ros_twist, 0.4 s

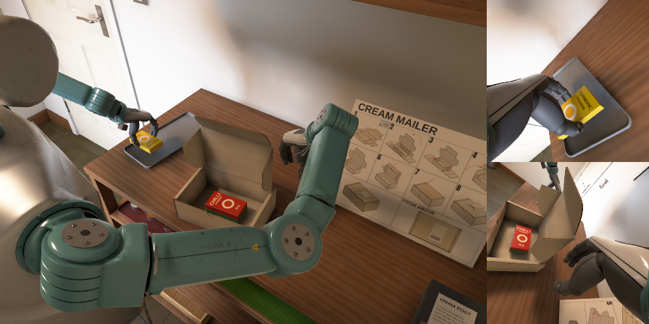R 576 -170 193, 0 0 -100, 27 96 0, 45, tips 15 17 124, 21 77 126, 4 77 125. L 449 364 60, 0 0 -100, -99 -14 0, 54, tips 15 -12 124, 21 -80 125, 4 -81 125. Base. Camera 21 -595 847, 49 55 -68, 72 -69 -3

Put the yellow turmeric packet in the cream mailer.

right_twist: {linear: {x: 0.000, y: 0.000, z: 0.000}, angular: {x: 0.00, y: 0.00, z: 0.00}}
right_gripper: {position: 0.044}
right_thumb: {thumb_x: 0.000, thumb_y: 0.000, thumb_z: 0.000}
right_index: {index_x: 0.000, index_y: 0.000, index_z: 0.000}
right_middle: {middle_x: 0.000, middle_y: 0.000, middle_z: 0.000}
left_twist: {linear: {x: -0.082, y: -0.167, z: 0.074}, angular: {x: 0.00, y: 0.01, z: 0.13}}
left_gripper: {position: 0.039}
left_thumb: {thumb_x: 0.000, thumb_y: 0.000, thumb_z: 0.000}
left_index: {index_x: 0.000, index_y: 0.000, index_z: 0.000}
left_middle: {middle_x: 0.000, middle_y: 0.000, middle_z: 0.000}
cmd_vel: {linear: {x: 0.000, y: 0.000}, angular: {z: 0.000}}
